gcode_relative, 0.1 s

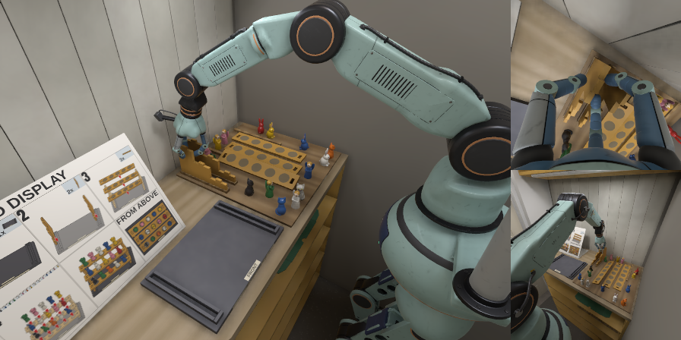R 700 79 110, 26 -1 -97, -2 -100 0, 32, tips 0 -24 147, 21 12 147, -21 12 147. Base. Camera 118 630 643, 40 -67 -62, -86 -51 0

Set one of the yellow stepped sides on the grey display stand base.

G91 G1 X0.0 Y0.0 Z0.0 A0.0 B0.0 C0.0 S32.7
